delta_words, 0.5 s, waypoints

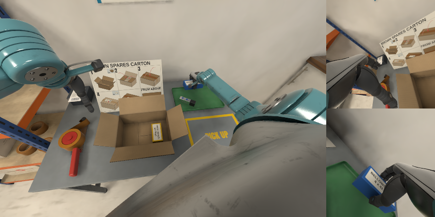R 208 554 643, 8 97 25, -17 -23 96, 53, tips 16 11 124, 21 78 125, 4 79 125. L -257 289 267, 0 100 0, 60 0 -80, 96, tips 15 12 123, 21 -106 124, 4 -106 125. Base. Head -37 53. Camera 645, 0 79 61, 100 0 0

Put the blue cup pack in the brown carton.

R left 13 up 110 near 9 tipnear 1 ccw 16 tipright 1 close 14t501527495i500484497m500488498 L right 0 B500500500
